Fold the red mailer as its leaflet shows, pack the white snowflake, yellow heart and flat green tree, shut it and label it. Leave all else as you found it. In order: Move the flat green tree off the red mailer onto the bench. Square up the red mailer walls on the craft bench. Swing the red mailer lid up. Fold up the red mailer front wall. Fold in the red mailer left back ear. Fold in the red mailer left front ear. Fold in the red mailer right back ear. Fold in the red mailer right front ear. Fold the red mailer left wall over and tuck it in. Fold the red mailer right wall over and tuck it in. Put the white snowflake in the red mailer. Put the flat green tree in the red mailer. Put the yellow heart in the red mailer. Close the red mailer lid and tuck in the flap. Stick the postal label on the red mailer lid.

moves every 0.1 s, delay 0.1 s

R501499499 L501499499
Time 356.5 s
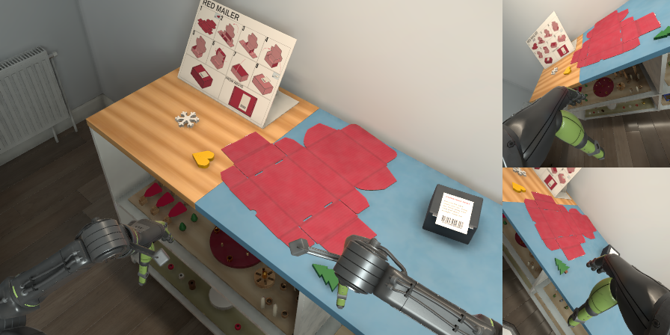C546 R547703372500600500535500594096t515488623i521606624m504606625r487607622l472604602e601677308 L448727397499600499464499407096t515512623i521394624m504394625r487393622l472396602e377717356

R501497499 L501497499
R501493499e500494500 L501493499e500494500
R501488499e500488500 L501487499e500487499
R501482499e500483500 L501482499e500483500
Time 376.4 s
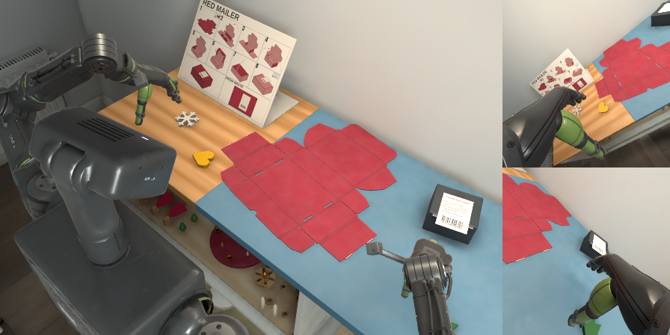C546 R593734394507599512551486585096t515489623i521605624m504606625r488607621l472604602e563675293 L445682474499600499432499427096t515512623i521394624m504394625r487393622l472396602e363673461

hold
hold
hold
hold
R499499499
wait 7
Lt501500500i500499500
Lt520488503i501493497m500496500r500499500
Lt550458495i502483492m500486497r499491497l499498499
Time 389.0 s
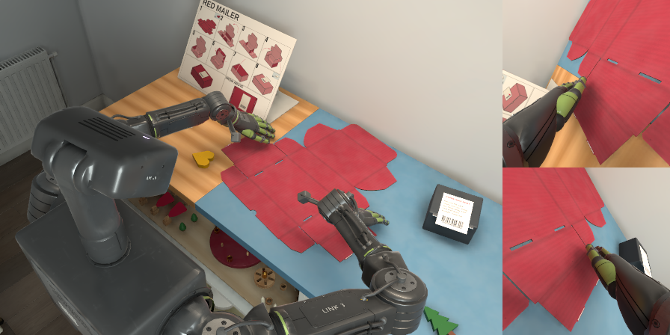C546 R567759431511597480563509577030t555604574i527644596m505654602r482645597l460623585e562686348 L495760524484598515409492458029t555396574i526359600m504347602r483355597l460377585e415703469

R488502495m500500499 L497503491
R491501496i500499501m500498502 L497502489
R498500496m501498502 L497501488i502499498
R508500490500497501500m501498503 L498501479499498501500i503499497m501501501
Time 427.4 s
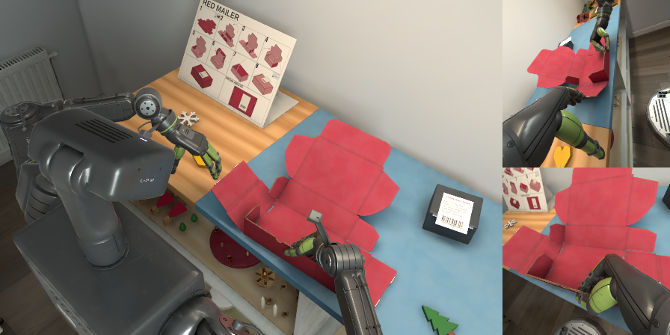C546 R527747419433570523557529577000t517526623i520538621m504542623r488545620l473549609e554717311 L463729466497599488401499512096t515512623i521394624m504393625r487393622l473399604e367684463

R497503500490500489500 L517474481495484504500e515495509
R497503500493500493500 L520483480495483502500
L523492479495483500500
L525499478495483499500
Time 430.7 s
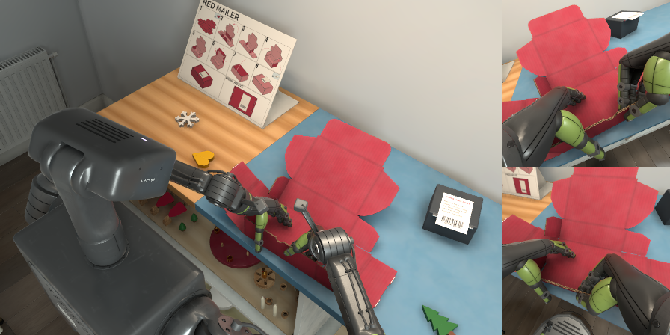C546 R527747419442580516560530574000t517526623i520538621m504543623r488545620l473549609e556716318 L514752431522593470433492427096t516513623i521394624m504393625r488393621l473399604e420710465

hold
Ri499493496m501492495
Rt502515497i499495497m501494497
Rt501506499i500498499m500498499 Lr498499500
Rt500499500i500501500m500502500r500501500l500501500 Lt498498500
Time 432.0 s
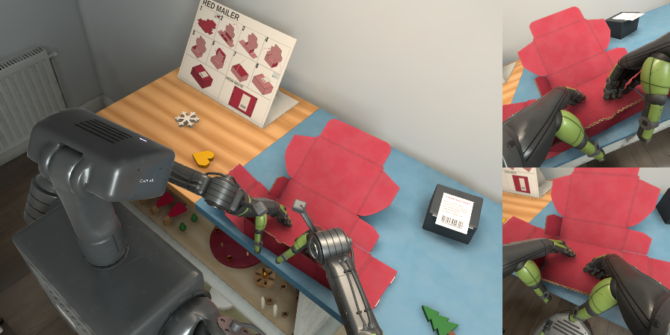C546 R526748418442580515560530574088t515492624i523595626m504597626r487593623l470595607e556716319 L514753431522593472433494426096t515514623i521394624m504393625r488393622l472399604e420710465

Ri499506499m500506500r501508499l501507496
Rr500510498
R500489501i499501500r499510498l500503498
R500469500r499511497 Lr497499499
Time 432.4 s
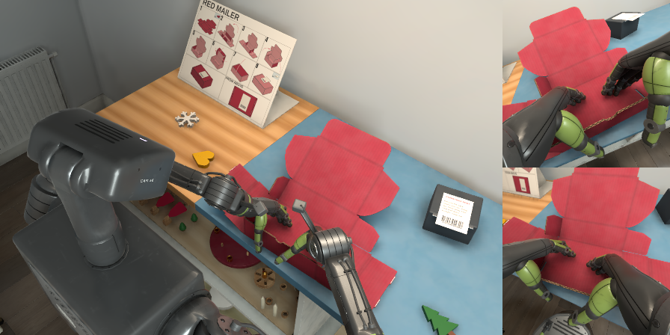C546 R526748418442580515560530574096t515488623i521606624m504607626r489603622l472604603e556716319 L514753431523593472433494426096t515511623i521394624m504393625r488393622l472399604e420710465

R503458499499498498500r499503499
R508462495498495495500r500499501l500499501
R513473492498492492500r500497501
R517486490497489489500
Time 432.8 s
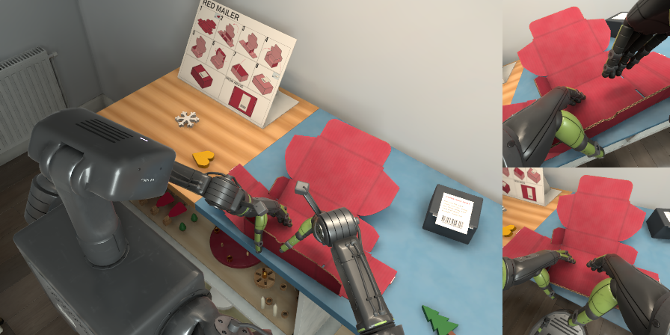C546 R529732417446583511558528576096t515488623i521606624m504607626r488609621l472603603e559709321 L515753431522593472433494426096t515511623i521394624m504393625r488393621l472398604e420710465

R520494490496488488500l500501499 Lt500498499
R521496489496488488500l500502499 Lt500497500
R521496489497488487500
R521496489497488487500
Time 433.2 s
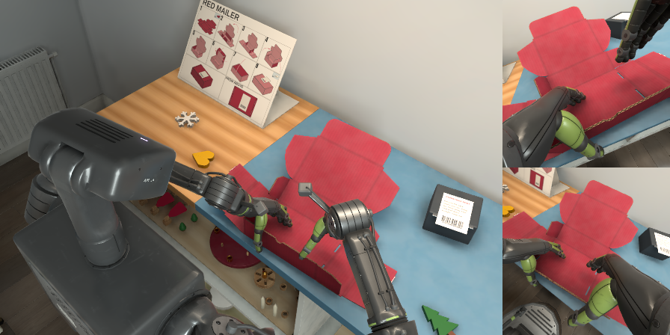C546 R539729411461592498548522585096t515488623i521606624m504607626r488607621l472604602e562703321 L515753431522593472433494426096t515510622i521394624m504393625r488394621l472398604e420710465

R521496489497489488500 Lr497498501
R522495489497489488500
R522496489497488488500
R525497489498487489500
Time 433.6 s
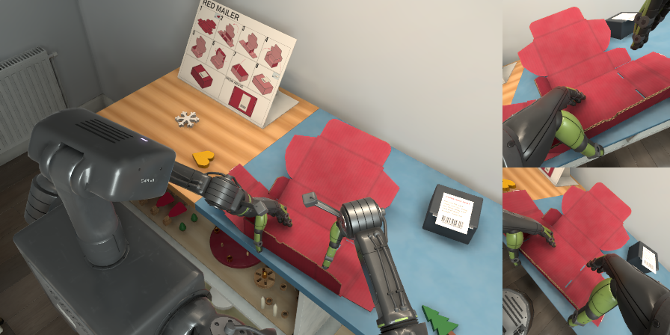C546 R549728406481597488536518591096t515488623i521606624m504607626r488607621l472605602e564699318 L515753431523593472433494426096t515509623i521394624m504393625r488394622l472398604e420710465

R528499488499485491500
R531501488501484493500
R534503488502484496500 Lt500499500r496498499
R536504488502483498500 Lr496497499
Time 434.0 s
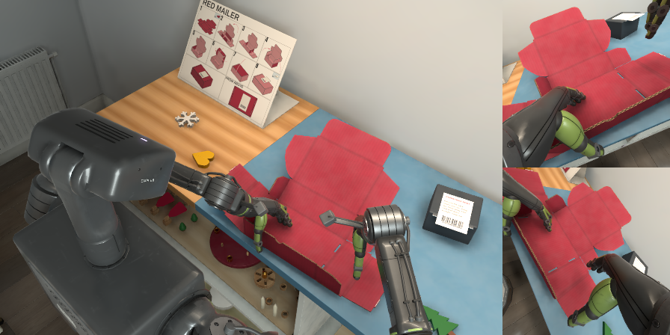C546 R563728400496599486517515597096t515488623i521606624m504607626r488607621l472605602e564695311 L515753431523593472433494426096t515509623i521394624m504393625r488394622l472398603e420710465

R536505489503482499500e500494489
R536505491503482499500
R528503493503487499500
R513501497502494500500
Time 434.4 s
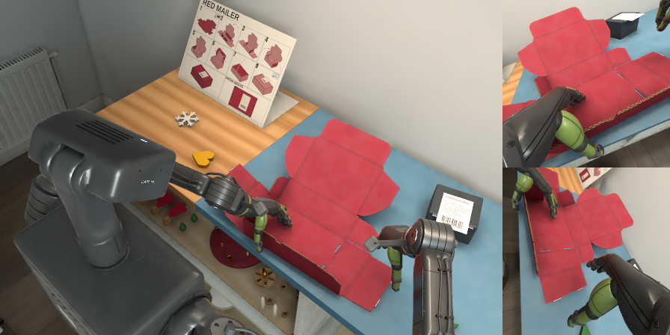C546 R579730395501599489492511599096t515488623i521606624m504607626r488607621l472605602e564694306 L515753431523593472433494426096t516508623i521394624m504393625r487393622l472398603e420711465

Lr497498499
hold
hold
hold
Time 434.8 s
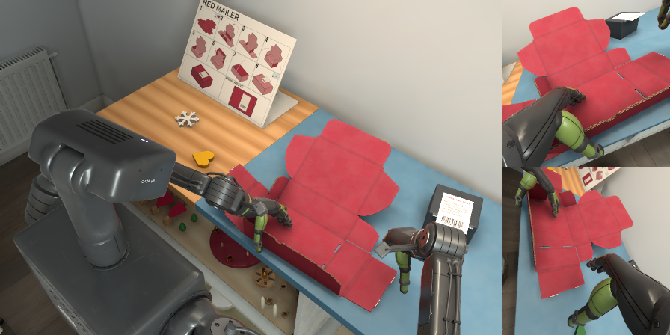C546 R581731395501600491489510599096t515488623i521606624m504607626r488607621l472605602e564694306 L515753431522593472433494426096t516509623i521394624m504393625r487393621l472397603e420710465

Lr498498500
R498499503
Lr498498501
R499499502499500500500
hold
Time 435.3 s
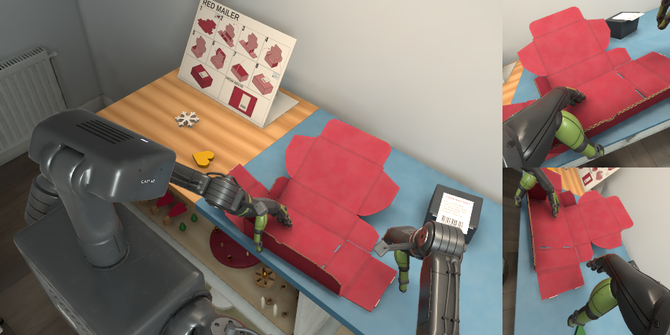C546 R581730395501600490489510599096t515488623i521606624m504607626r488607621l472605602e564694306 L515753431522593472433494426096t516509623i521394624m504393625r487393622l472397603e420710465

R499500501
hold
Lr497497499
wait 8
R512507516
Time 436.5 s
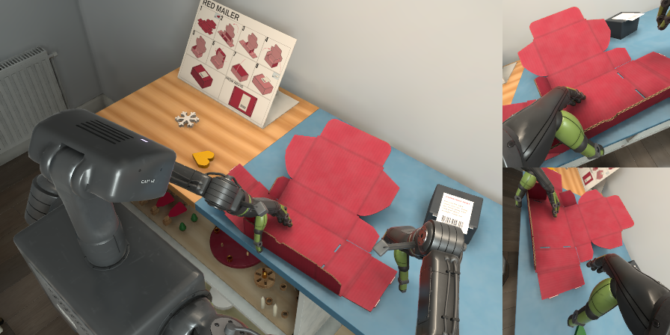C546 R581731395501599490489510599096t515488623i521606624m504607626r488607621l472605602e564694307 L515753431523593472433494426096t516509623i521394624m504393625r487393622l472397603e420710465

R524515531
R529518537 Lr498497500
R528518537
R520521537501500499500
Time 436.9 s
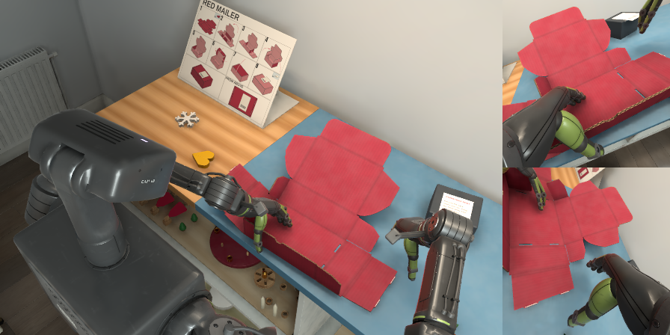C546 R591737408500599489489511599096t515488623i521606624m504607626r488607621l472605602e564697320 L515753431523593472433494426096t516509623i521394624m504393625r488393622l472397603e420710465

R510524536
R494528532
R479526523
R470512500 Lr497496499
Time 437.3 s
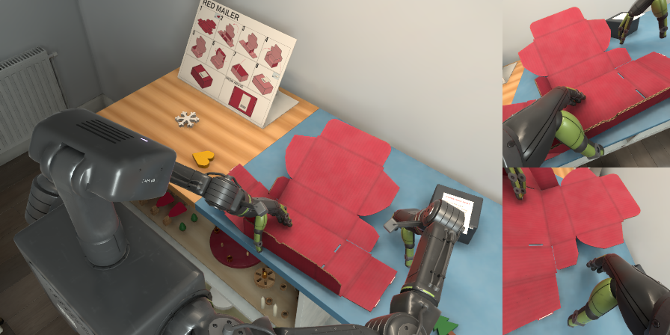C546 R592749422501599490489510599096t515488623i521606624m504607626r488607621l472605602e562700337 L515753431523593472433494426096t516509623i521394624m504393625r488394622l472397603e420710465

R466494479e506502462 Lr497496498
R463484476e506497462
R457485484
R452491500498499501500i505498501
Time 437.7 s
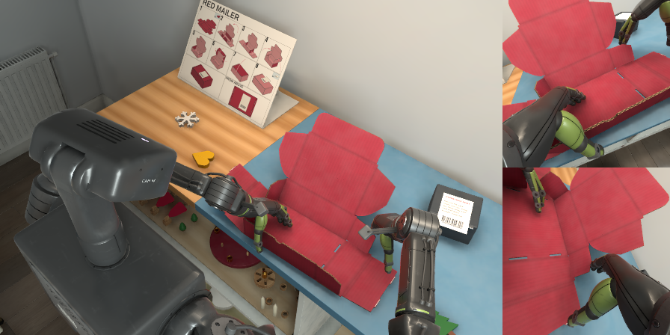C546 R577745416502600491490509599096t515488623i517606624m504607626r488607621l472605602e563701325 L515753431522593472433494426096t515509623i521394624m504393625r487393621l472397603e420710465

R456493515i504500500
R463503527
R470512533i504502500
R475511531i501501500 Lr498498500
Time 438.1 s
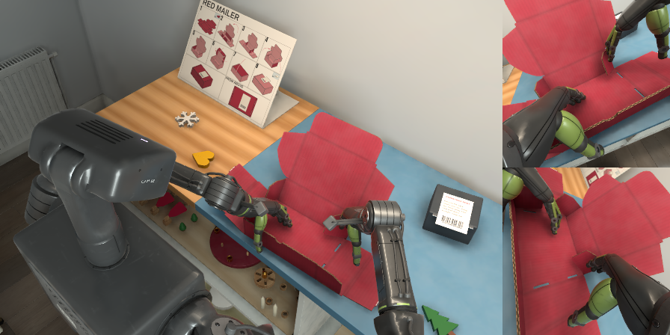C546 R560745423501600490490510599096t515488623i522605624m503605626r488607621l472605602e562703328 L515753431522593472433494426096t516509623i521394624m504393625r487392621l472397603e420710465

R480507524i499501500m501502499
R489503513
R499499501 Lr497498501
R513491483
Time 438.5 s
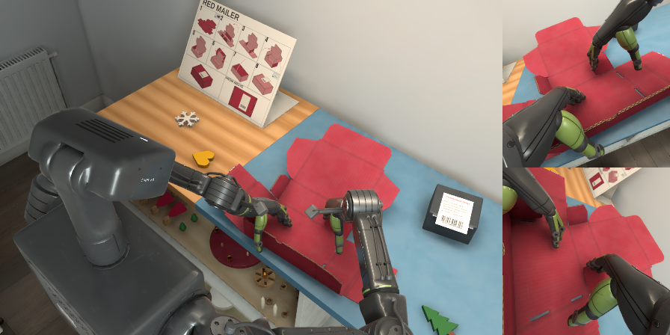C546 R553748431501599490489510599096t515488623i522606624m504607625r488606621l472605602e559706338 L515753431522593472433494426096t516509623i521394624m504393625r488392621l472397603e420710465

R525485468 Lt499499500
R534487463m500499500 Lr497498500
R535493463e507489466 Lt498499500
R524500458
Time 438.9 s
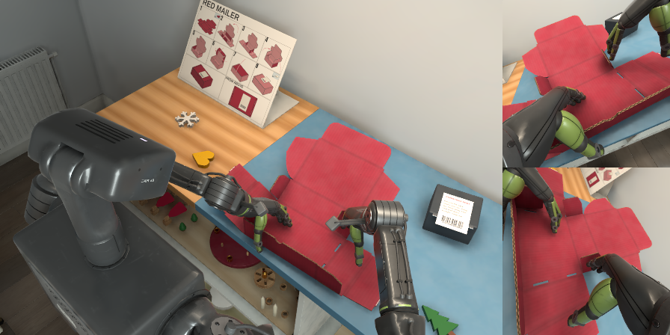C546 R565743418501600490489510599096t515488623i521606624m504607625r488607621l472605602e562703327 L515753431523593473433494426096t516508623i521394624m504393625r487393622l472397603e420710465

R511504452
R502505449 Lr498498499
R497504449
R487503451
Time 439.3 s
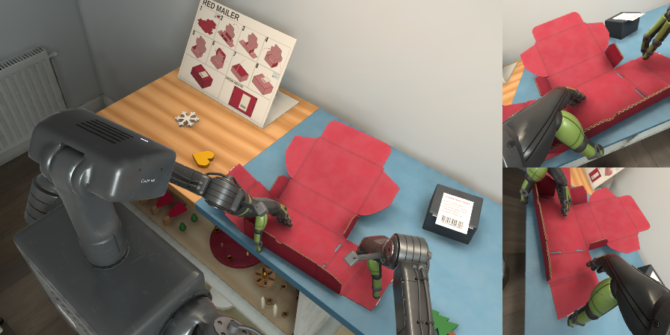C546 R570745396502600491489509599096t515488623i521606624m504606625r488607621l472605602e562700306 L515753431523593473433494426096t515508623i521394624m504393625r487393622l472397603e420710465

R477502453
R471500455499500501500
R469501459 Lt500499500r498499500
R465503476
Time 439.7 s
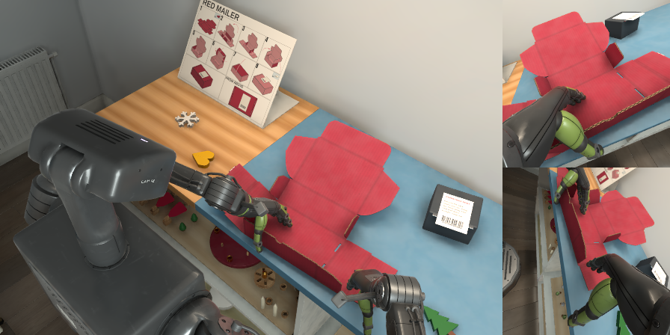C546 R560745375502600490489510599096t515488623i521606624m504606625r488607621l472605602e557691284 L515753431522593472433494426096t515508623i521394624m504393625r487392621l472397603e420710465

R463505496
R475506520 Lr498500500
R491505538499500500500
R507503547e514531545 Lr498501500
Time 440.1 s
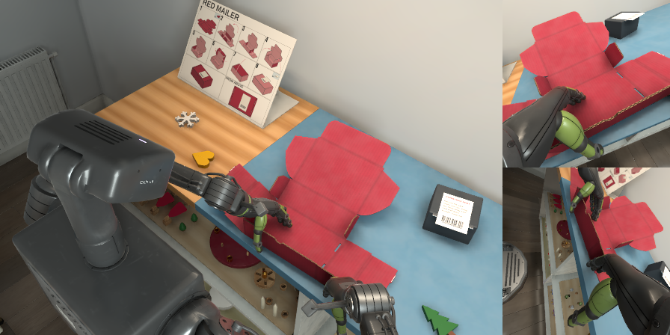C546 R547747377501600490489510599096t515488623i521606624m504606625r488607621l472605602e555690281 L514753431522593472433494426096t515508622i521394624m504393625r487392621l472397603e420710465

R515502549 Lr498501501
R504501548m499501500 Lt500500501
R486500544
R470501527
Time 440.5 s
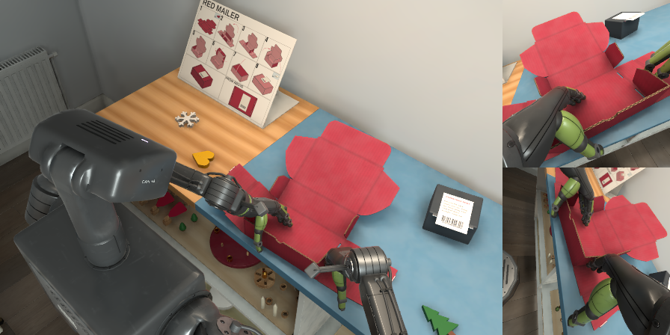C546 R549749397501599489489511599096t515488623i521604625m504606625r488607621l472605602e560702301 L515753431522593472433494426096t515509623i521394624m504393625r487393621l472397603e420710465

R463501509 Lt501498500
R474501501
R494500500 Lr498501501
R520499498
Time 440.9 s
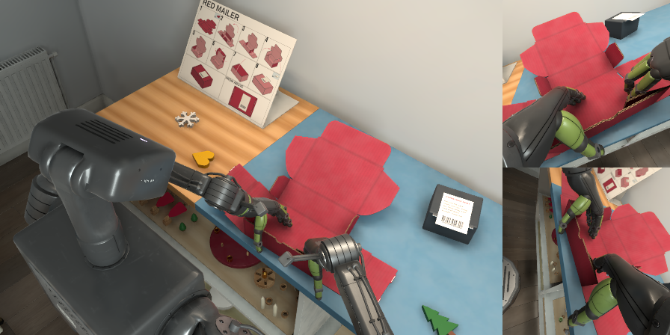C546 R538749402501599490489510599096t515488623i521606624m504606625r488607621l472605602e560707310 L515753431523593472433494426096t516508623i521394624m504393625r488393621l472397603e420711465

R540497495501499500500i500501500
R542495482503498501500 Lt499500500
R534494472505498501500
R518496480504499500500i500499500
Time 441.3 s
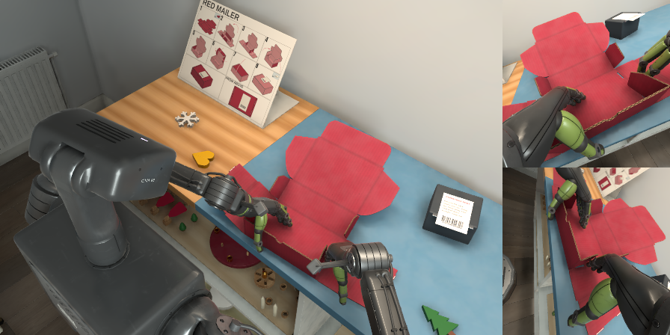C546 R553748396501600493487507599096t515488623i521606624m504606625r488607621l472605602e560703303 L515753431523593473433495426096t517508622i521394624m504393625r488394622l472397603e420710465

R505497493i500499500 Lt498499500
Lr498501500
Lr498501500
hold
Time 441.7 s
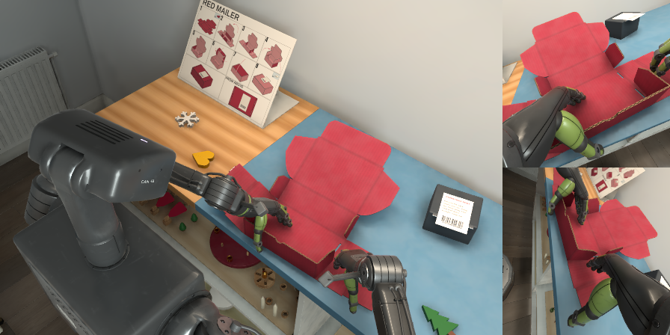C546 R556747393501600495487505599096t515488623i521605624m504606625r488607621l472605602e559700296 L515753431523593472433495426096t516508622i521394624m504393625r488393621l472397603e420711465

R500500501
R508496497504498502500
R520490492511495503500
R519488494515495505500
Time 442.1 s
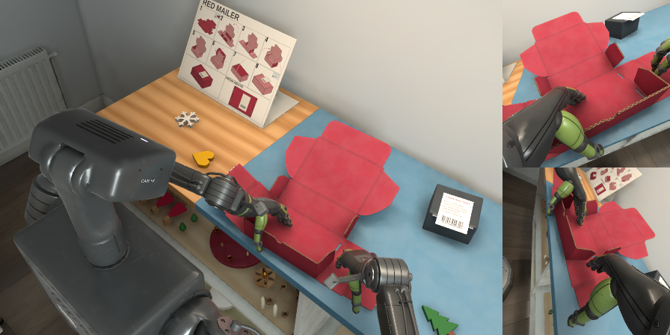C546 R558746392499600500484500599096t515488623i521606624m504606625r488607621l472605602e559699295 L515753431523593472433494426096t515508622i521394624m504393625r488393621l472397603e420710465

R509491503516497509500
R499495511515498511500 Lr498501501
R492497515514499511500
R489497517513499511500
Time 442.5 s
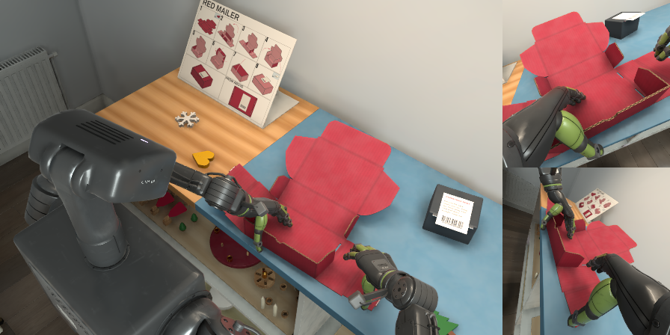C546 R561743394486596523482475595096t515488623i521606624m504606625r488607621l472605602e557698288 L515753431523593472433494426096t515508622i521394624m504393625r487393621l472397603e420710465

R489496518513499512500e496515505
R488496518514499512500e495518506 Lt500500501
R488496518514500512500
R488495518513500512500 Lr498501501
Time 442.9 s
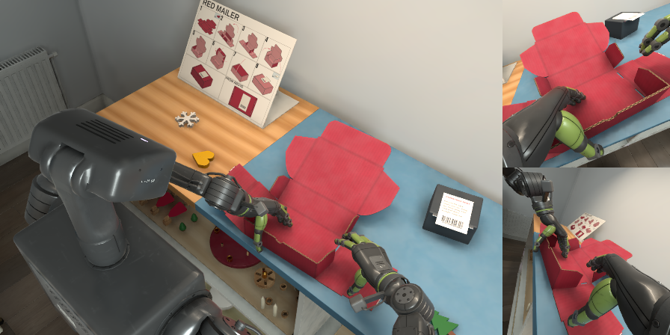C546 R556741402469585542487453587096t515488623i521606624m504606625r488607621l472605602e555705290 L515753431523593472433494426096t515509623i521394624m504393625r487393621l472397603e420710465

R489494518513499512500
R492496513510499509500 Lr498502501
hold
R499499502 Lt500499500
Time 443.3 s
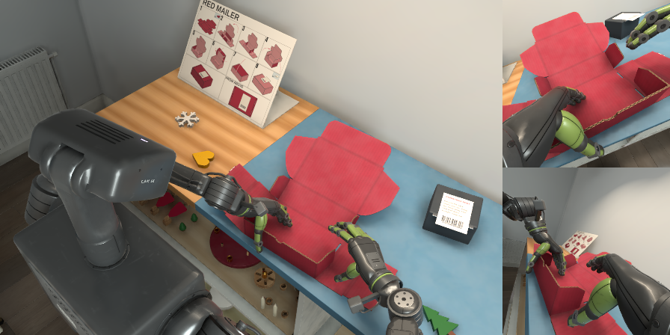C546 R551739409457572555495438578096t515488623i521606624m504606625r488607621l472605602e551716295 L515753431523593472433494426096t515509623i521394624m504393625r488393622l472397603e420710465

hold
hold
hold
hold
Lt500499500
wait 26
Rt505502501i500502500m500501500
Rt534525502i501512495m500508499r500503499
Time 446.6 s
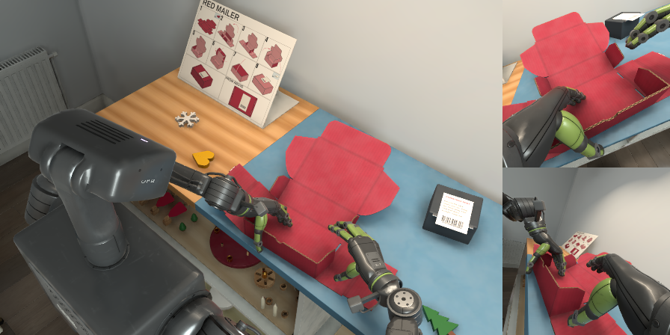C546 R552739409457572555495438578096t515488623i521606624m504606625r488607621l472605602e551716295 L515753431523593473433495426096t516509623i521394624m504393625r488393622l472397603e420710465

Rt556555489i503523487m500522495r498513495l497504498
Rt553582469i505529480m501535486r497523489l494509493
Rt517589453i504525479m501532484r496527484l490516485
Rt489566461i503515486m501525483r496524482l491515485
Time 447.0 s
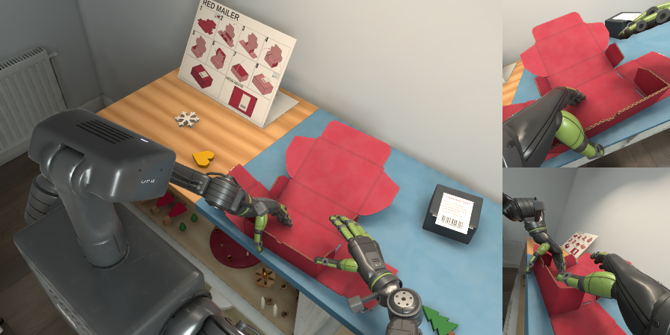C546 R552739409457572555495438578067t578551606i525632609m504635617r485624614l468609599e551716295 L515753431523593473433495426096t516509623i521394624m504393625r488393622l472397603e420710465

Rt479535479i501508491m500513489
Rt486513492m500506493r499508492
Rt491505498i500502498
Rt495503499m500499500 Lr498501500
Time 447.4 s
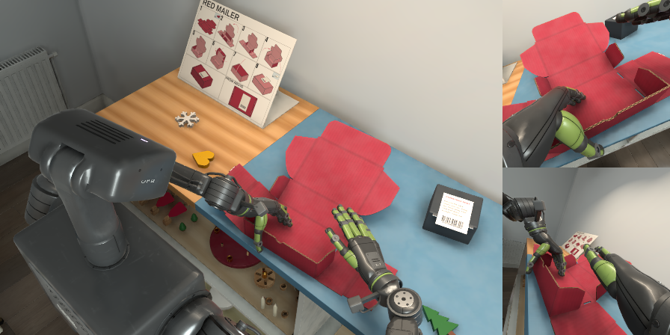C546 R552739409457572555495438578031t559601575i527643597m505651605r482644598l461620589e551716295 L515753431523593473433495426096t516509623i521394624m504393625r488393622l472397603e420710465

R500501504m500499500
R503506521m500503495
R506512539
R508516547e502514549 Lr498502501
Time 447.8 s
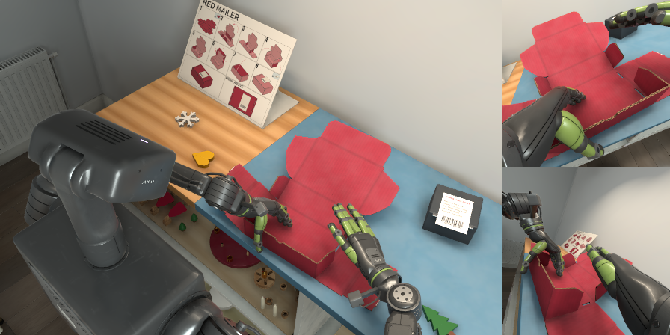C546 R553741415457572555495438578028t555604575i527644597m505649608r483645598l461620589e551718299 L515753431522593472433494426096t516509623i521394624m504393625r487393621l472397603e420710465

R508516546e500510548
R505517534501500499500e496509538 Lt499499500
R502518519m500499500
R497514503m500503496 Lr498501501
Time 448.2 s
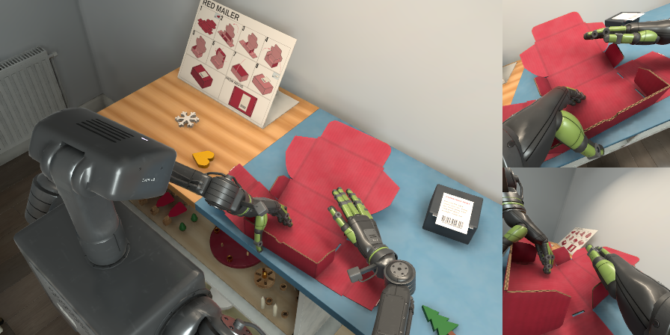C546 R555749432456572554494437578028t555604575i527644597m505650606r483645598l461620589e551723319 L515753431523593472433494426096t516508623i521394624m504393625r488393621l472397603e420710465

R492509492
R490505487 Lr498501502
R488503486
R487505485499500501500
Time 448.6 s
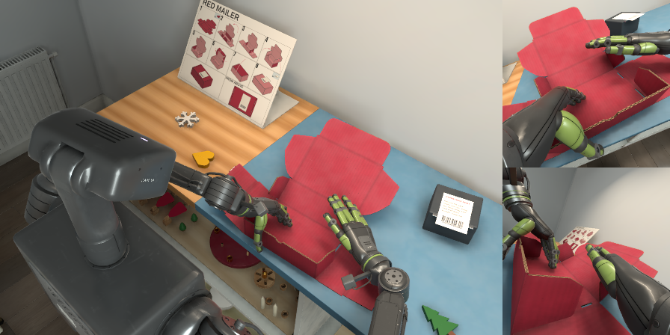C546 R552752429457572555494437577028t555604575i527644597m505650607r483645598l461621588e548726318 L515753431523593472433495426096t515508623i521394624m504393625r488393622l472397603e420710465

R487506485498500503500l499502498
R485502486497500507500l499501498
R483498485496500511500l498501498 Lr497501500
R484497486496500511500l498500499e501496485
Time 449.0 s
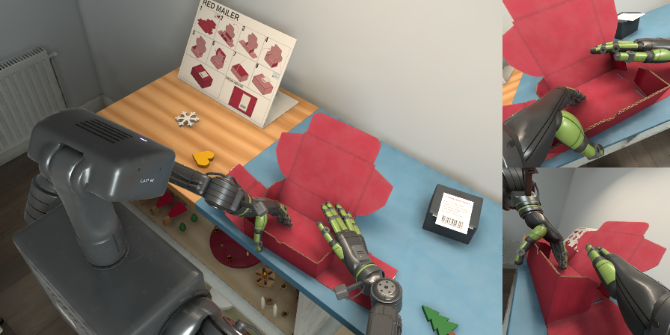C546 R546752423453570554498438579028t555604575i527644597m505650606r483645598l461624584e547726310 L515753431523593473433495426096t515508623i521394624m504393625r488393622l472397603e420710465

R486499488496500510500l498499499
R487501489496499508500l498500498
R488503490l498499499
R493503494498500503500l498500498
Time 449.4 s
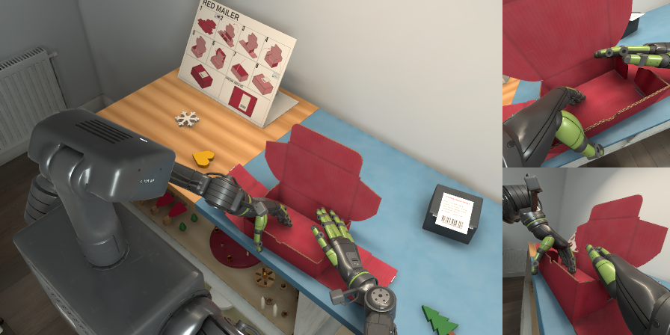C546 R540751417446567551504442581028t555604575i527644597m505650606r483645598l461623585e547725304 L515753431523593473433495426096t515508623i521394624m504393625r487393622l472397603e420710465

Rl498500498
Rl498501496 Lr498502500
Rl499501496
Rl499502495
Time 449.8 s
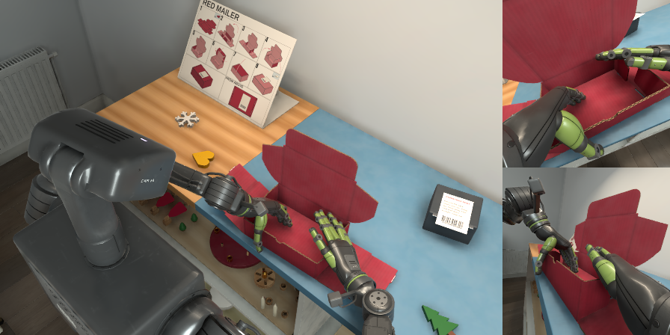C546 R539751416445566551505442581028t555604575i527644597m505650606r483645598l459624584e547725302 L515753431523593472433495426096t515508623i521394624m504393625r487393621l472397603e420710465

Rl499502495
R499500500l499502495
Rl500500498
Rl501499501 Lr498502502
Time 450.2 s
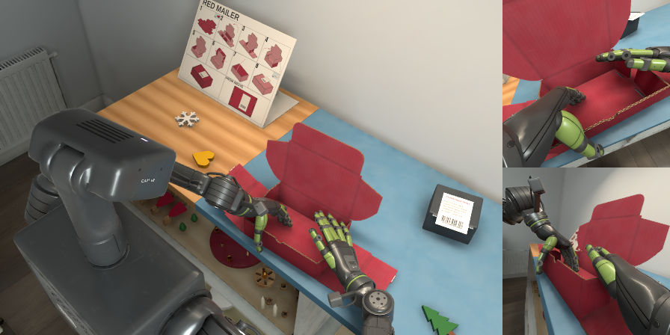C546 R539752416445566550506443582028t555604575i527644597m505650606r483645598l458627578e546725302 L515753431522593472433494426096t515508623i521394624m504393625r487393621l472397603e420710465

Rl501499502 Lt500500501
Rl501499503
Rl501498504
hold
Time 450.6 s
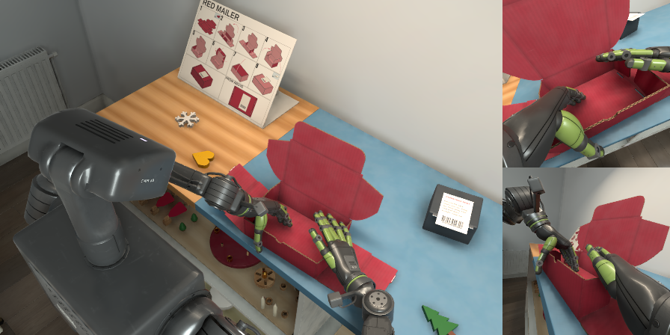C546 R539752416444566550506443582028t555604575i527644597m505650606r483645598l459626579e546725302 L515753431523593472433495426096t515510623i521394624m504393625r487393622l472397603e420710465

Rl500498504 Lt500498500
Rl500498503
Rl500498503
Rl500498503
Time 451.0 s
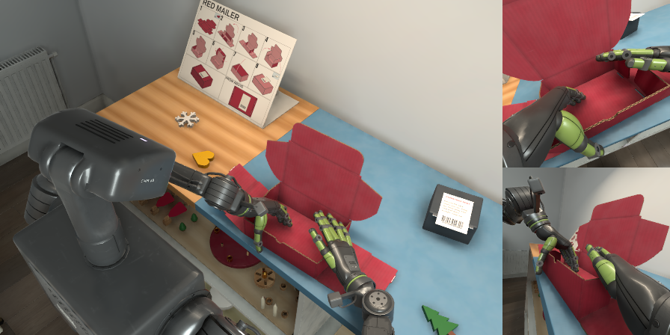C546 R539752416445566551506442582028t555604575i527644597m505650606r483645598l460625582e547725302 L515753431523593472433495426096t516509623i521394624m504393625r488393622l472397603e420710465

Rl499498503
Rl499498503
Rl499497503
Rl499497504 Lr497503500
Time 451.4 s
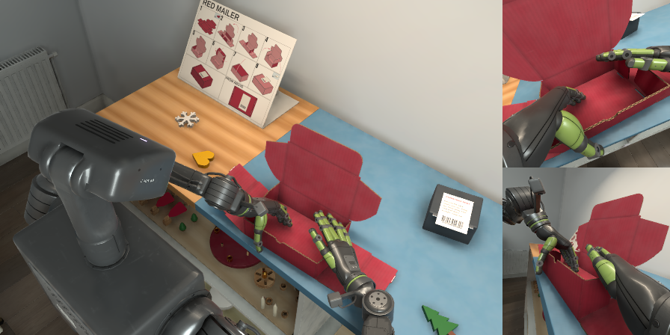C546 R539752416445566551505442581028t555604575i527644597m505650606r483645598l461624583e546725302 L515753431523593473433495426096t516509623i521394624m504393625r488393622l472397603e420710465

Rl499497504
Rl499497504
hold
Rl498497503
